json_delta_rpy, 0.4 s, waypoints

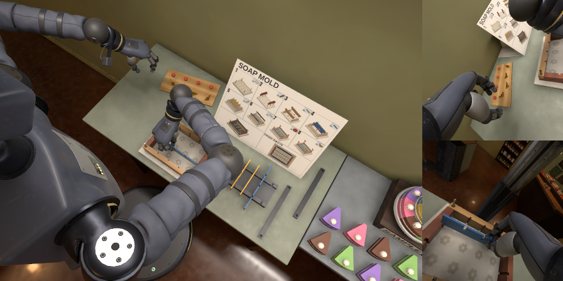R 338 39 89, -3 -6 -100, -99 -16 4, 0, tips 15 39 124, 24 53 126, 6 54 125, -10 43 56, -22 42 51. L 441 301 202, 0 0 -100, -87 50 0, 37, tips 15 -21 125, 23 -72 126, 6 -73 125, -10 -40 66, -21 -39 60. Base. Camera 200 -334 1054, 25 28 -93, 75 -66 1

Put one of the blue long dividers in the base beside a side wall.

{"right": {"position": {"x": 0.2, "y": 0.5, "z": -13.6}, "thumb": {"thumb_x": 2.5, "thumb_y": 11.2, "thumb_z": -3.9}, "index": {"index_x": -2.0, "index_y": -7.5, "index_z": -3.3}, "middle": {"middle_x": 0.0, "middle_y": -4.7, "middle_z": -2.7}, "ring": {"ring_x": -0.4, "ring_y": -0.5, "ring_z": -0.2}, "little": {"little_x": 0.7, "little_y": -0.8, "little_z": 0.7}}, "left": {"position": {"x": -0.1, "y": -0.2, "z": 0.1}, "thumb": {"thumb_x": 0.2, "thumb_y": -0.3, "thumb_z": 0.0}, "index": {"index_x": 0.0, "index_y": 0.1, "index_z": 0.0}, "middle": {"middle_x": 0.0, "middle_y": -0.1, "middle_z": 0.0}, "little": {"little_x": -0.7, "little_y": 0.0, "little_z": -0.7}}}
